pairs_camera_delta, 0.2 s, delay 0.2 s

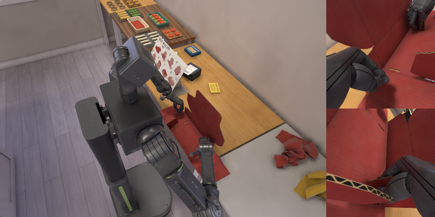R 241 233 1165, 27 59 76, -7 -78 62, 2, tips 11 36 103, 18 45 106, 4 57 102, -10 45 101, -22 47 91. L 102 25 1291, 6 87 49, -98 -5 21, 0, tips 10 -43 101, 17 -38 104, 1 -42 105, -10 -42 102, -23 -44 92. Base. Camera 1884, 1 -64 -77

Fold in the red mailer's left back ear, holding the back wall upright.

R: position x=-1 y=+5 z=+8 rotation rx=-0.5 ry=-0.5 rz=+0.1 grip=-2 thumb thumb_x=+8 thumb_y=+34 thumb_z=-23 index index_x=-4 index_y=-28 index_z=-15 middle middle_x=+0 middle_y=+0 middle_z=+0 ring ring_x=+0 ring_y=-2 ring_z=+0 little little_x=+0 little_y=+0 little_z=+0 | L: position x=+3 y=-36 z=+34 rotation rx=-11.8 ry=-15.9 rz=-21.0 thumb thumb_x=+1 thumb_y=+5 thumb_z=+1 index index_x=+2 index_y=-2 index_z=+1 middle middle_x=+2 middle_y=+1 middle_z=+0 ring ring_x=+0 ring_y=+0 ring_z=+0 little little_x=+0 little_y=+0 little_z=+0 | base forward=+0 left=+0 turn_left=+0.0
